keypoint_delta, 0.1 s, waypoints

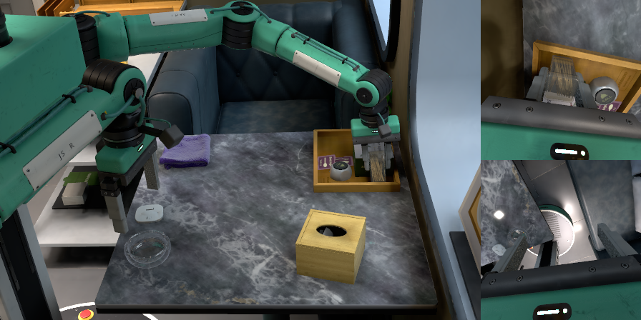R -213 592 838, 0 100 0, -31 0 -95, 110. L 271 869 1333, 8 100 -1, -99 8 10, 39. Camera 1683, -4 53 85, 100 8 0

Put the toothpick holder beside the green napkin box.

R500500500 L502512500480502502520499498
